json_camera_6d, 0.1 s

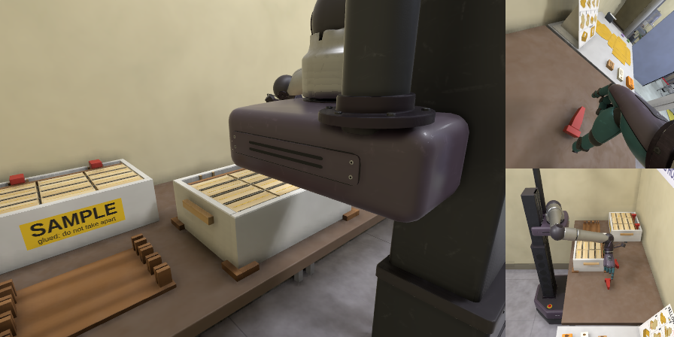R 186 -77 1013, 5 95 31, 76 -24 60, 70, tips 15 -11 123, 15 105 124, 6 44 74, -10 40 66, -22 39 60. Base. Camera 1145, -5 -95 -31
{"arm": {"position": [0.186, -0.077, 1.013], "rotation": [-0.646, -0.210, 0.734, 0.762, -0.236, 0.603], "gripper": 0.070, "thumb": [0.015, -0.011, 0.123], "index": [0.015, 0.105, 0.124], "middle": [0.006, 0.044, 0.074], "ring": [-0.010, 0.040, 0.066], "little": [-0.022, 0.039, 0.060]}, "base": [0.000, 0.000, 0.000]}

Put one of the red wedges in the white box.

{"arm": {"position": [0.210, -0.030, 1.024], "rotation": [-0.644, -0.211, 0.735, 0.764, -0.235, 0.602], "gripper": 0.070, "thumb": [0.015, -0.011, 0.123], "index": [0.015, 0.104, 0.124], "middle": [0.006, 0.044, 0.074], "ring": [-0.010, 0.040, 0.067], "little": [-0.021, 0.039, 0.060]}, "base": [0.000, 0.000, 0.000]}
